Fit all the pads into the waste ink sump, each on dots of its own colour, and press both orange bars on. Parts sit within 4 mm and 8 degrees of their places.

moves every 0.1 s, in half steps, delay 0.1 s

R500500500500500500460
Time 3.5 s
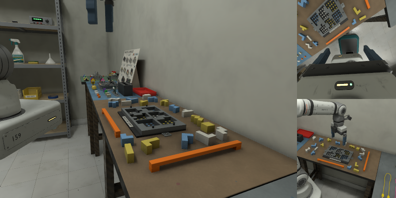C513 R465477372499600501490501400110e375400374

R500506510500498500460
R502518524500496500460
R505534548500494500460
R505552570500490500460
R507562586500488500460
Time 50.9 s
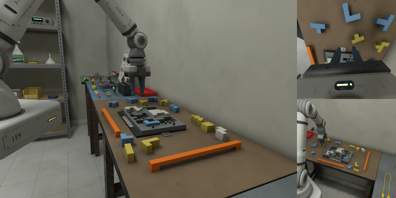C513 R483537445500600499583500556032e426417404

R451504591502484502496
R459510577500486502500
R467516560500490500500
R480514534502494500500
R494510512
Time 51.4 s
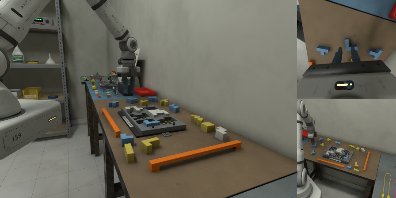C513 R471539465500600499575500566027e422420415

R500508502
hold
hold
hold
hold
R500510500
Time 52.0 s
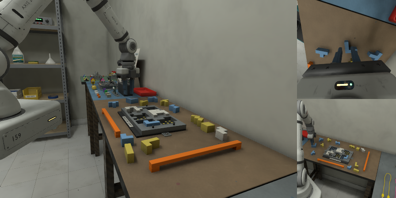C513 R471541466500600500575500566027e422421416

R500522500
R502530500
R500530500500500500484
R500522500
R500510502
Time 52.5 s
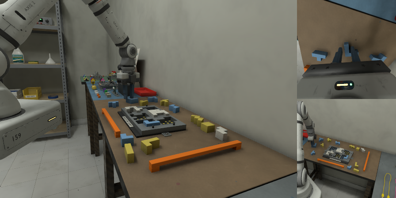C513 R471547466500600500575500566022e424423419

R500504500
hold
hold
R500502500500500500496
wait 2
R500482500
R500460496500504500500
R508444478500526500500
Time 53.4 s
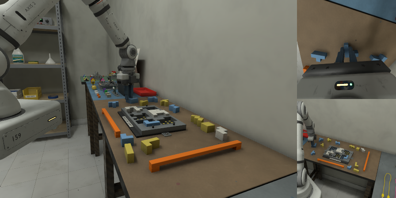C513 R472546466500600500575500566014e424423419

R515444456500552500500
R523466440500572500500
R525488432500584500500
R525500428500588500500
R525500428500588500500
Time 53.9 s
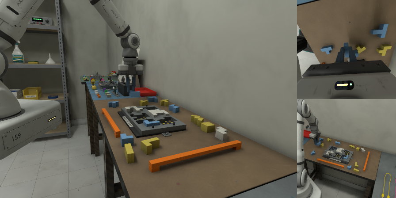C513 R476536454500600500598500521014e422417409

R525500428500588500500
R527500428500588500500
R527498428500588500500
R525498428500588500500
R525500428500588500500
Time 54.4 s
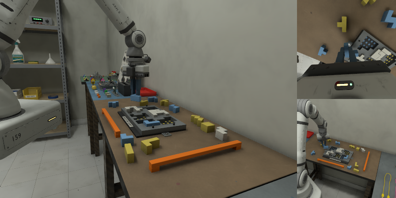C513 R483536434500600500581500441014e424415400

R525500428500588500500
R525500428500588500500
R525500428500588500500
R527500428500588500500
R527498428500588500500
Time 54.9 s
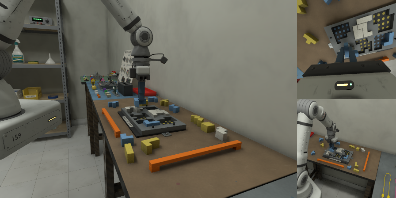C513 R490536415500600501511501401014e427414391

R525498428498588500500
R525500428498588500500
R525500428500588500500
R525502430500586500500
R521506440500574498500
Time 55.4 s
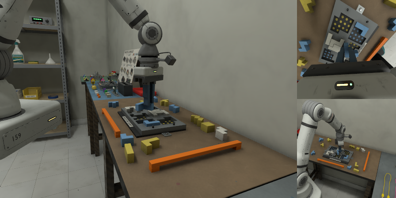C513 R498536395500600500433500425014e430415383

R517512454500558498500
R510512472500534500500
R504512488500514500500
hold
hold
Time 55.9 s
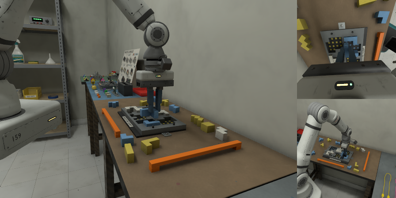C513 R502539384500600500407500462014e434417378

R500500500500500500500
R500500500
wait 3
R500502500
R500504500
R500508500
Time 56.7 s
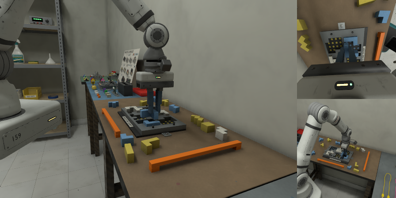C513 R502539384500600500407500462014e434417378

R500514500
R500518500
R500518500
R498518500
R498516500
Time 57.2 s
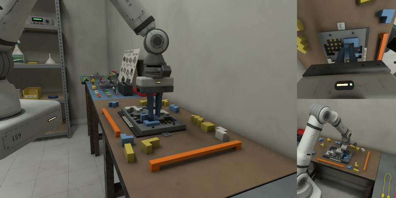C513 R502544384500600500407500462014e437419378

R500512500
R500508500
R500504500
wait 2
R500500500500500500510
R500500500500500500505
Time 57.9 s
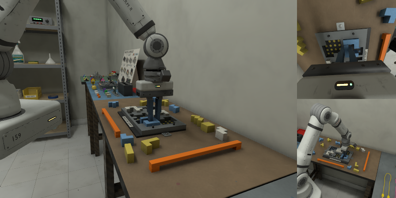C513 R502546384500600500407500462014e438420378

hold
hold
R500492500
R500476498
R490462484500502500524
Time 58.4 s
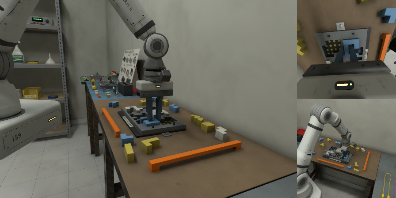C513 R502546384500600500407500462019e438420378

R475454460500504500500
R463464439500506500500
R455482425500508500500
R451496417498508500500
R449502415498508500500
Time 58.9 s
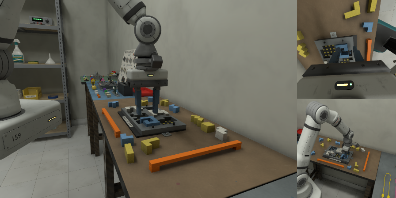C513 R495537372500600501406500466043e428414373

R453506425500506500500
R461514439500506502500
R475516458
R488514480
R496508494
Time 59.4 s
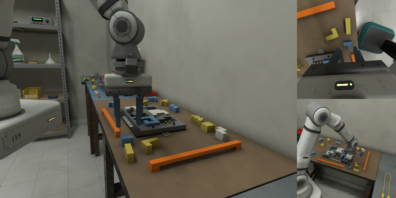C513 R484539354500600501404500472043e424411365

hold
hold
R500500500
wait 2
R500512500
R500526500500502500500
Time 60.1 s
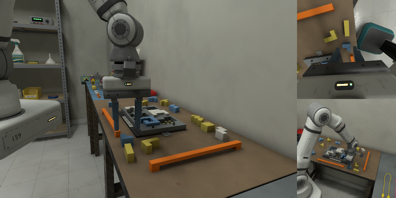C513 R484540353500600500404500472043e424412364

R500532500
R500530500500500498485
R498522500
R500512500500500500500
hold
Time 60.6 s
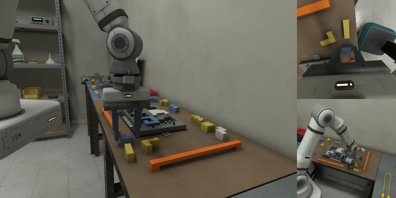C513 R484548353500600500404500472042e429415363

hold
hold
R500498500500500500496
hold
R500500500
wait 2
R500480500
R500460506
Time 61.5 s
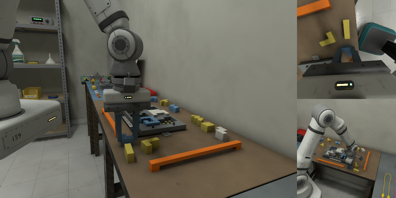C513 R484548353500600500404500473030e430415363

R508444530500498500500
R521442560
R531462588500496500500
R537486603500494500500
R538500611502494500500
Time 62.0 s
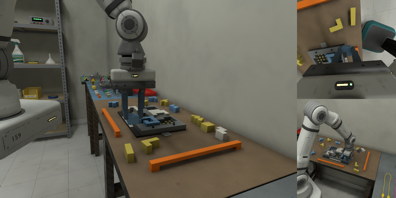C513 R488536365500600500404500471030e423411370

R540500613502496500500
R540500613502496500500
R540502613502494498500
R538502611500494498500
R538502607500496500500
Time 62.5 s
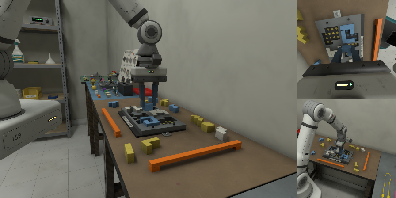C513 R498536395500600500406500466030e430415383

R533508594502496500500
R525514572502496500500
R513512542
R506510518
hold
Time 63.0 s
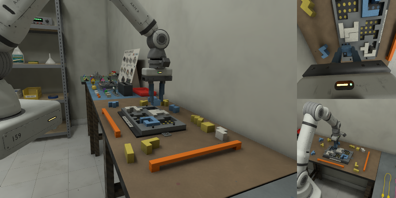C513 R505538417500600499407499463030e437421394

R500502500
hold
hold
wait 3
R500504500
R500508500500498500500
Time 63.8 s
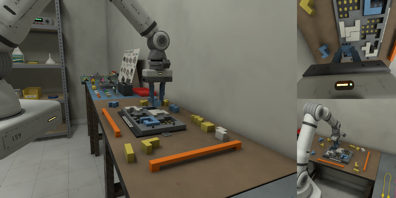C513 R505539418500600500407500463030e438422394

R500512500
R500516500
R500518500
R500518500
R500516500
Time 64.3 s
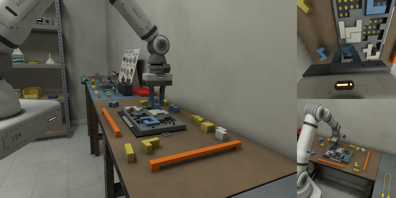C513 R505543418500600500408500462030e439424395

R500516500
R500514500
R498508500
hold
R500500500
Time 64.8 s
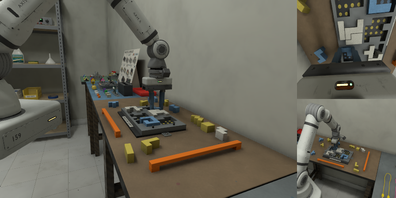C513 R505547418500600500408500462030e441425395

hold
hold
R500500500500500500510
R500500500500500500505
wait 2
R498496500
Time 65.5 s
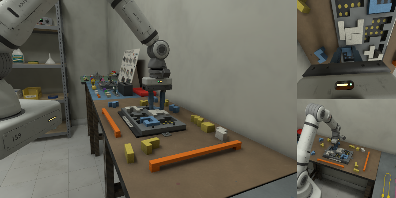C513 R505547418500600500408500462035e441425395

R500482500
R504466504500498500508
R520454522500484500500
R541456543500470500500
R557474561500460500500
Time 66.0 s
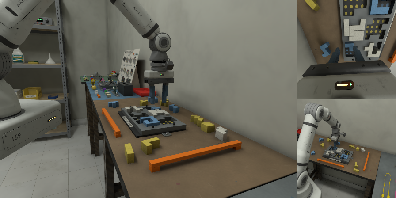C513 R508539421500600500411500454043e439424395

R563494567500456500500
R557510559500460500500
R545516545500468500500
R526516528500482498500
R510512512500494498500
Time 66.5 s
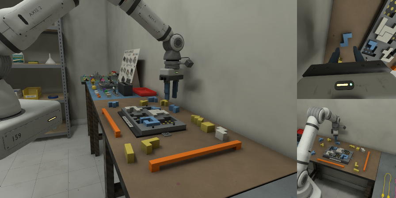C513 R522539436499600500432499427043e448434403

R500506502
hold
hold
hold
hold
R500512498
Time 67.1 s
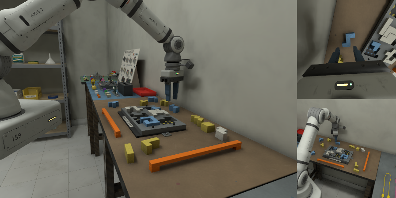C513 R523540437500600500432500426043e449436404

R500524498
R500532500
R500530500500498500484
R500522500
R500512500
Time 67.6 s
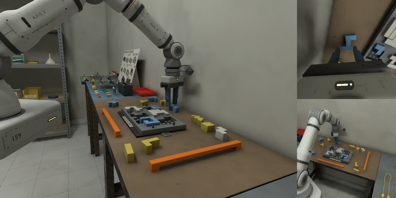C513 R523547437500600500433500426038e451439405

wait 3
R500502500500500500497
R500502500500500500497
R500502500502500500497
hold
hold
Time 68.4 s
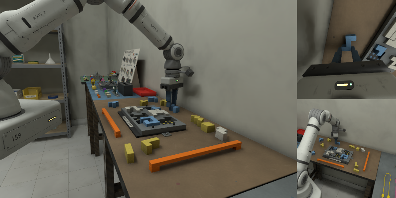C513 R523548437500600500433500426030e452439405

R500482500500500500496
R498462496500498500500
R482444474500486500500
R465444448500470500500
R451462425500456500500
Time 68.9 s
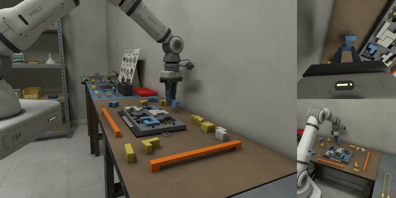C513 R520539433500600500439501421030e448435403

R443486413498448502500
R441498409498446502500
R441500407498444500500
R439498407498444500500
R439498407498444500500
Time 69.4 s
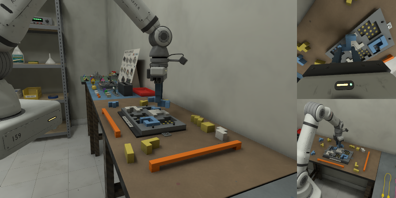C513 R505536409501600500484501401030e437421390

R441500407498446502500
R441502411498448502500
R449506423498454500500
R461510441498462500500
R477512464500478502500
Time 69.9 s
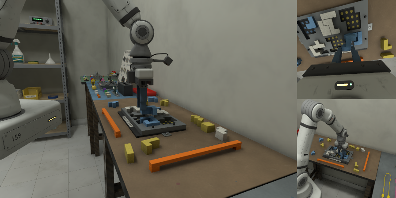C513 R490537386501600500531500405030e426412379

R490512484500490502500
R498508496
hold
hold
hold
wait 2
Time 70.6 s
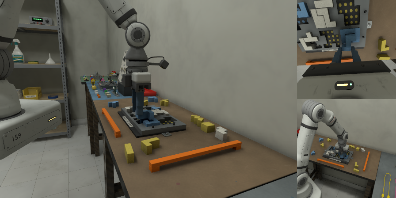C513 R488539382500600500538500407030e426412377

hold
R500502500
R500506500
R500512500
R500514500
R498516500
R498518500
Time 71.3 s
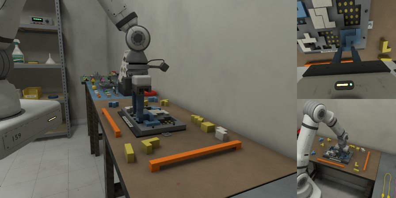C513 R488542382500600500538500407030e428413377

R500518500
R500516500
R500512500
R500510500
hold
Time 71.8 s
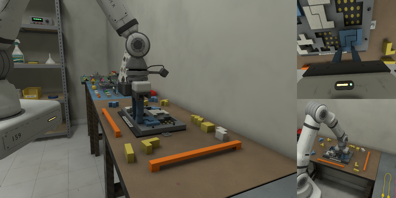C513 R488546382500600500538500407030e431415378

hold
R500500500500500500510
R500500500500500500505
hold
hold
